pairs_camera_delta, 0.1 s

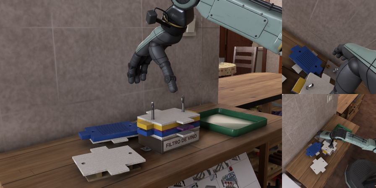R 27 -20 767, 2 98 19, -56 -15 82, 115, tips 19 -34 135, 27 145 136, 5 146 136, -16 146 132. Camera 286, -3 -98 -19

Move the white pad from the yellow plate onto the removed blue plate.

position x=+36 y=+31 z=-1 rotation rx=-0.1 ry=-2.6 rz=-1.0 thumb thumb_x=+0 thumb_y=+0 thumb_z=+0 index index_x=+0 index_y=+1 index_z=+0 middle middle_x=+0 middle_y=+0 middle_z=+0 ring ring_x=+0 ring_y=+0 ring_z=+0
